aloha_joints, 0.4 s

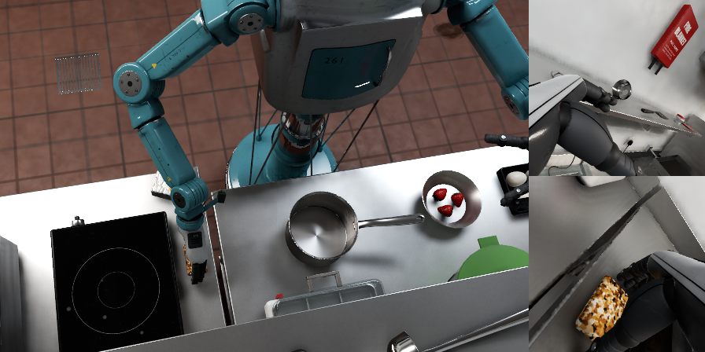R joints 9 57 -34 93 26 -42 35, 428 -422 19, -1 -12 -99, 100 0 -1, 96, tips 15 -12 123, 21 106 124, 4 106 125. L joints 63 29 -15 98 87 -64 62, 507 103 617, -12 -98 -16, -98 14 -14, 96, tips 15 12 123, 21 -106 124, 4 -106 125. Torso joints 494. Camera 761 -445 1461, -34 16 -93, 20 97 9
[1.107, 0.499, -0.263, 1.707, 1.516, -1.114, 1.077, 1.00, 0.015, 0.012, 0.123, 0.021, -0.106, 0.124, 0.004, -0.106, 0.125, 0.155, 0.994, -0.586, 1.622, 0.455, -0.726, 0.614, 1.00, 0.015, -0.012, 0.123, 0.021, 0.106, 0.124, 0.004, 0.106, 0.125, 0.494]

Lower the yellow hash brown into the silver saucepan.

[1.108, 0.498, -0.264, 1.705, 1.516, -1.114, 1.077, 1.00, 0.015, 0.012, 0.123, 0.021, -0.106, 0.124, 0.004, -0.106, 0.125, 0.154, 0.973, -0.589, 1.595, 0.436, -0.707, 0.612, 1.00, 0.015, -0.012, 0.122, 0.021, 0.106, 0.124, 0.004, 0.106, 0.125, 0.494]
